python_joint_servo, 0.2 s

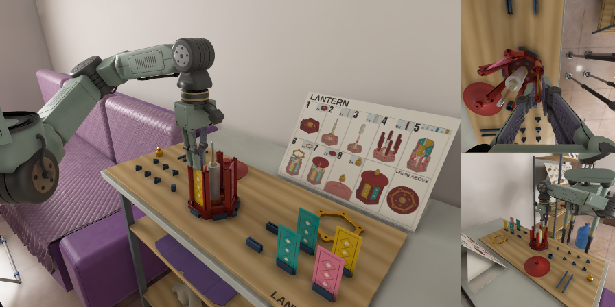R joints -42 107 67 120 61 100 10, 558 -147 171, -3 -1 -100, -100 8 3, 13. Torso joints 579. Base. Camera 147 -607 480, 69 59 -43, 65 -76 0
arm.servo_j([-0.730, 1.875, 1.164, 2.102, 1.069, 1.741, 0.173])
arm.gripper.move(0.013)
torso.move(0.579)
base.move(0.000, 0.000, 0.000)

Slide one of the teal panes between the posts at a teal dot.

arm.servo_j([-0.707, 1.899, 1.146, 2.066, 1.045, 1.757, 0.171])
arm.gripper.move(0.022)
